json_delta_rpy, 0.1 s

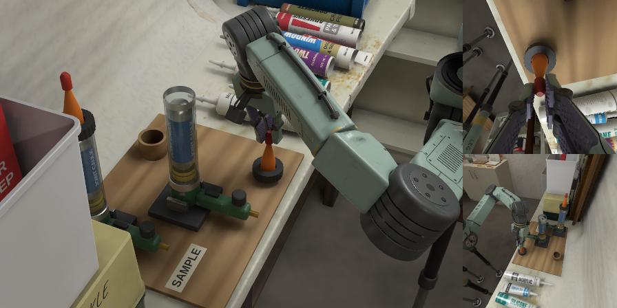R 542 -80 119, -19 -19 -96, 71 -71 0, 13. Base. Camera 700 813 877, -7 -74 -67, -100 9 0

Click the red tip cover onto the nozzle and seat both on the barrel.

{"arm": {"position": {"x": 0.0, "y": 0.0, "z": 11.0}, "rotation": {"roll": 0.0, "pitch": 0.0, "yaw": 2.0}, "grip": 0.00}}
